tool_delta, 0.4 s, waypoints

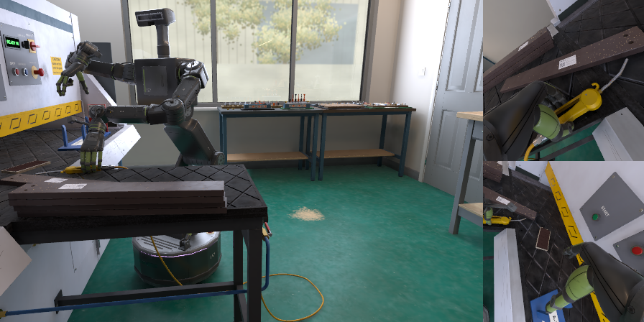R -772 71 1504, 0 100 1, -56 1 -83, 96, tips 15 -12 123, 24 105 124, 6 106 125, -10 40 66, -22 39 60. L -590 341 1178, -10 99 -1, -16 -1 99, 33, tips 15 -22 124, 21 -70 125, 4 -70 125, -13 -69 122, -28 -68 109. Base. Camera 359, 0 26 97, 100 0 0

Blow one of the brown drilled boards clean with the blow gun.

R500499500500500500500t500500500i500500500m500500500r500500501l500500500 L499500497500500500486t501488498i499509498m500502499r500502499l500500500 B500500500
